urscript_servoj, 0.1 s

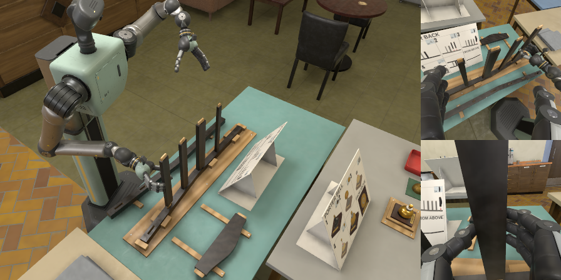R joints -34 5 -19 129 30 -11 82, 474 -225 231, 97 -18 -16, -19 -98 0, 39, tips 0 -28 144, 23 28 146, 0 28 146, -23 28 146. L joints 75 91 -37 138 -63 28 -158, 422 234 526, 42 -60 -68, -74 -66 13, 126, tips 0 76 145, 23 -74 147, 0 -74 147, -23 -74 147. Torso joints 760. Base. Camera 914 -978 1375, -21 67 -71, 94 33 3
servoj([-0.5880, 0.0822, -0.3249, 2.2530, 0.5237, -0.1911, 1.4258]) # right
rq_move(177) # right
set_thumb([0.000, -0.028, 0.144]) # right
set_index([0.023, 0.028, 0.146]) # right
set_middle([0.000, 0.028, 0.146]) # right
set_ring([-0.023, 0.028, 0.146]) # right
servoj([1.3102, 1.5816, -0.6463, 2.4060, -1.1077, 0.4907, -2.7523]) # left
rq_move(0) # left
set_thumb([0.000, 0.076, 0.145]) # left
set_index([0.023, -0.074, 0.147]) # left
set_middle([0.000, -0.074, 0.147]) # left
set_ring([-0.023, -0.074, 0.147]) # left
set_torso([0.760])
set_base([0.000, 0.000, 0.0000])

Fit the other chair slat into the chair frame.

servoj([-0.5901, 0.0837, -0.3234, 2.2438, 0.5219, -0.1817, 1.4325]) # right
rq_move(207) # right
set_thumb([0.000, 0.001, 0.132]) # right
set_index([0.023, 0.010, 0.141]) # right
set_middle([0.000, 0.010, 0.141]) # right
set_ring([-0.023, 0.011, 0.141]) # right
servoj([1.3096, 1.5824, -0.6470, 2.4053, -1.1068, 0.4910, -2.7536]) # left
set_base([0.000, 0.000, 0.0002])
